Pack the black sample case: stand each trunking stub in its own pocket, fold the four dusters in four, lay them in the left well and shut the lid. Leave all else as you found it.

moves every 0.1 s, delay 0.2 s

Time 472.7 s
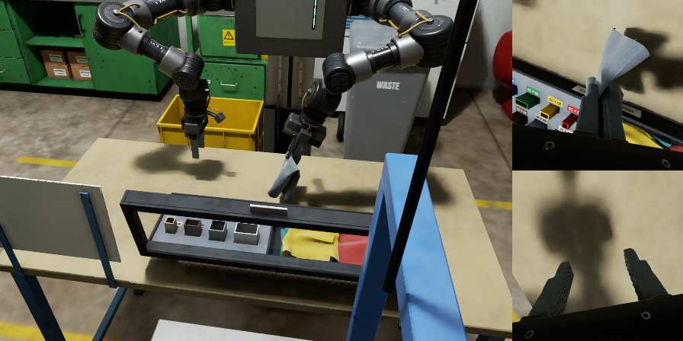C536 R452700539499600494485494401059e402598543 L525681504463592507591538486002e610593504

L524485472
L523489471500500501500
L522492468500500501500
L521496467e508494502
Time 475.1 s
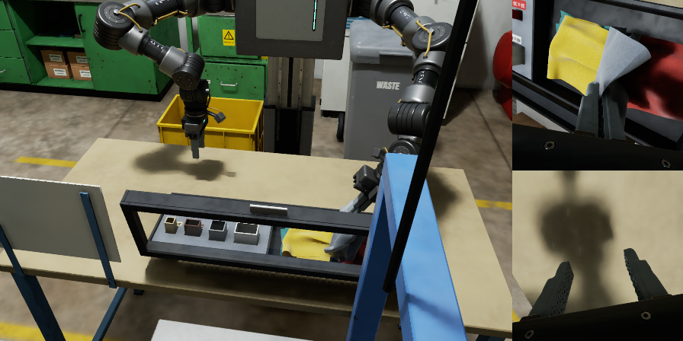C536 R452700539499600494485494401059e401598543 L562688451453588508587548486002e612601505

L515509498
L515510498500500502500
L514510498
L515510498500500502500
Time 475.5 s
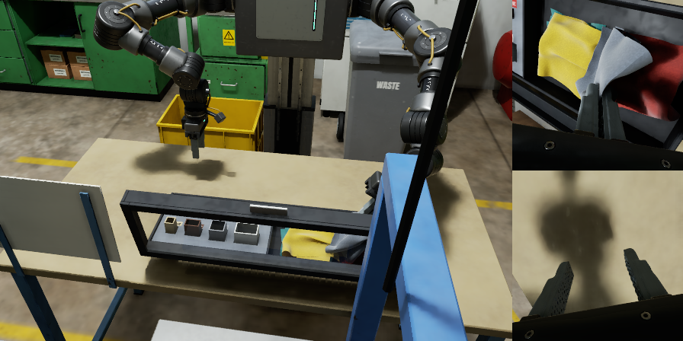C536 R452700539499600494485494401059e401598543 L568692451450586509585551487002e613605505

L514511498
L513512498500500502500
L512512498500500502500
L511514498501500503500
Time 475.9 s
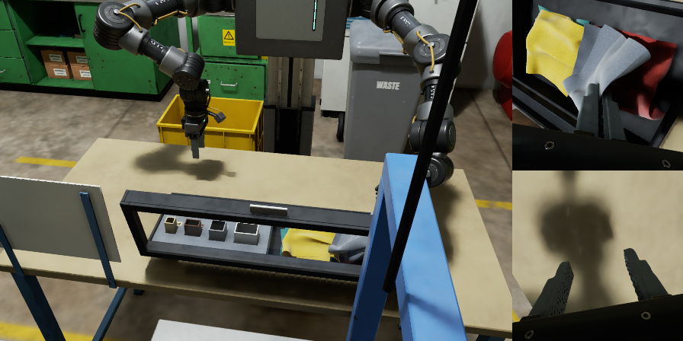C536 R452700539499600494485494401059e401598543 L575697450447585509584553487002e613609506

L510514498
L510514499500500502500
L509513498500499503500
L507514499
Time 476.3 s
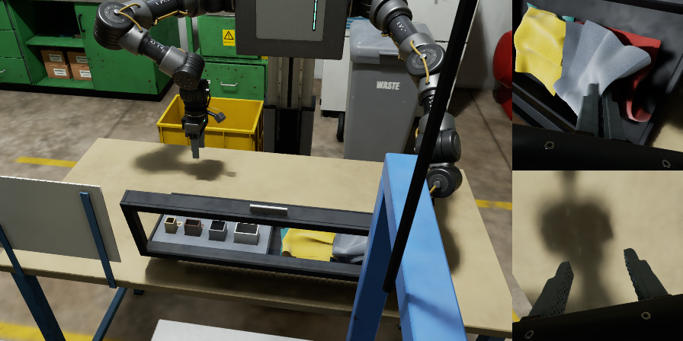C536 R452700539499600494485494401059e401598543 L579702449445583510582556487002e610616507

L504513499500500502500
L503511500
L501508500
L501504500e493511504
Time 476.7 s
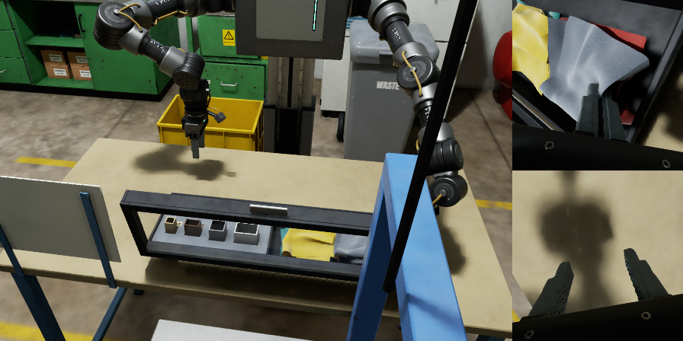C536 R452700539499600494485494401059e401598543 L582708449443581510580558488002e606625509

Le494507503
hold
hold
hold
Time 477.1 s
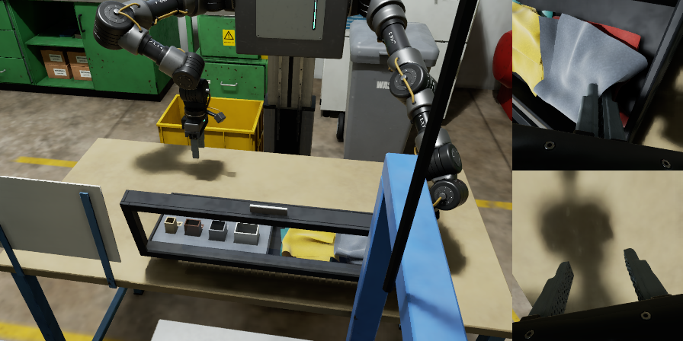C536 R452700539499600494485494401059e402598543 L582709449442581510580558488002e604628510

L501499500500500500510
hold
hold
L500499500
L500499500500500500511
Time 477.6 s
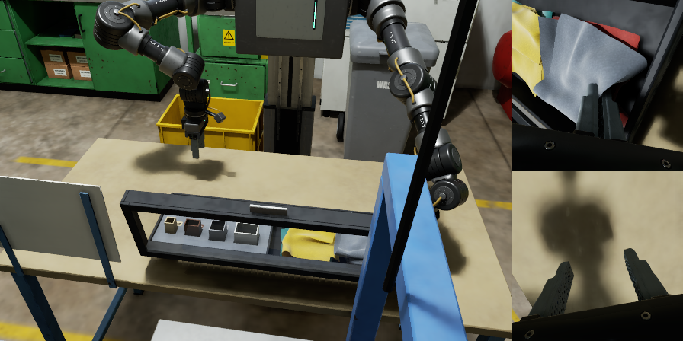C536 R452700539499600494485494401059e402598543 L582709449442581509580558488012e604627510

hold
L501499500
L503496499
L505494499500500500504
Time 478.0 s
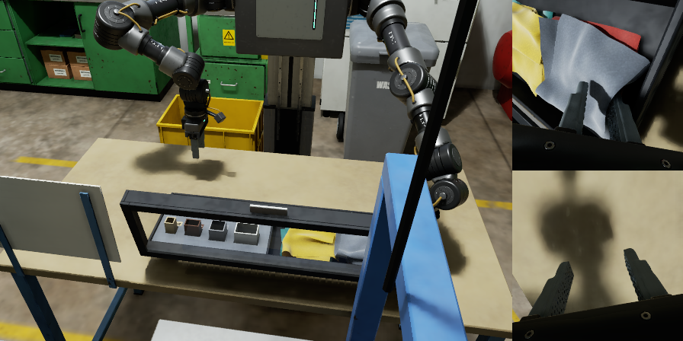C536 R452700539499600494485494401059e402598543 L582709449442581509580558488023e604627510

L507491499
L510488499
L511485499
L511485499500500500504
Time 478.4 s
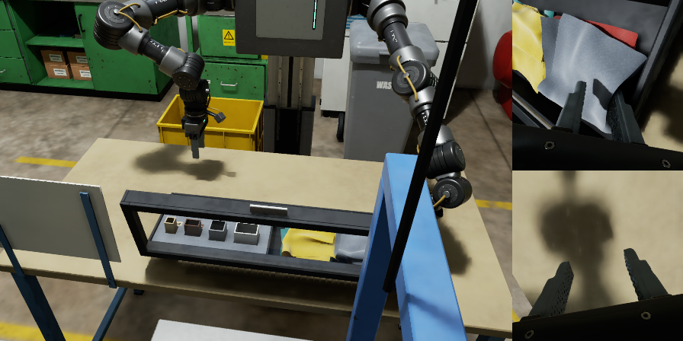C536 R452700539499600494485494401059e402598543 L585706448442581509580558487027e607624509

L506483498498499497500
L500479498495498492503
L494474499493498488500
L491472500491498486503
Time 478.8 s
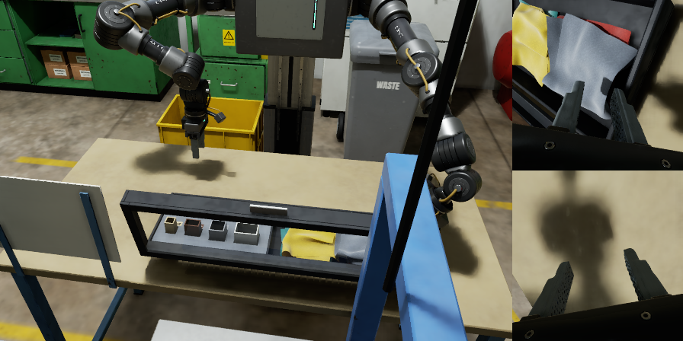C536 R452700539499600494485494401059e402598543 L588700447445583507582556487034e614613507

L490470499490498486500
L490470498490498486503
L490471498491497486500
L489472498491497486500
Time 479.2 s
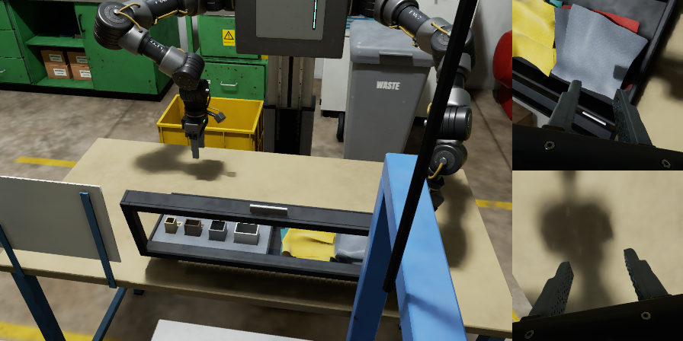C536 R452700540499600494485494401059e402598543 L584688447462592494591537484040e625597509

L490476498492498488500
L493481499494498490500
L497489500496498494500
L499495500
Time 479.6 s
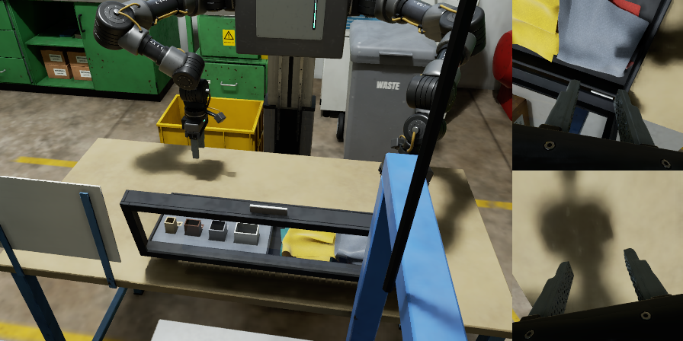C536 R452700539499600494485494401059e402598543 L580677446480596481597518484040e625588508

L501500500500500500500
hold
hold
L496496500499500499521
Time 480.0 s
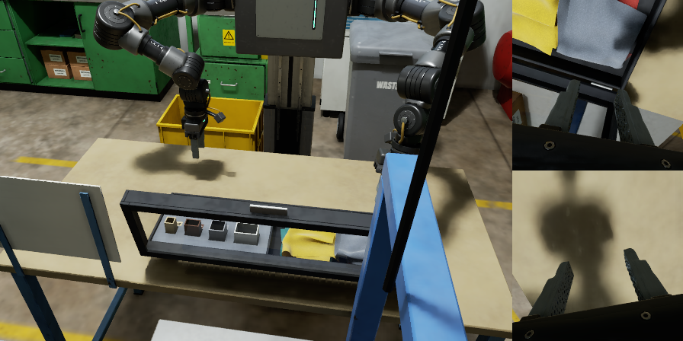C536 R452700539499600494485494401059e402598543 L580675446483596478598514485040e624587508

L493492499498500498540
L489486498496500497540
L486484498495500497540
L485482497495500496540
